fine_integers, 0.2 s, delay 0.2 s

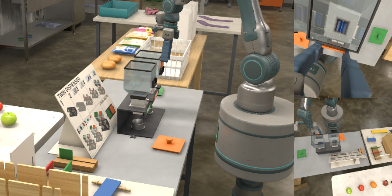R 490 -154 299, 6 0 -100, 17 -99 1, 53. Base. Camera -145 1697 888, 34 -86 -38, -92 -38 4
48950,-15409,29937,31281,2628,886,5340,0,0,0

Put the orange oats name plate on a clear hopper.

48911,-15378,28897,31279,2629,750,4409,11,-19,-1
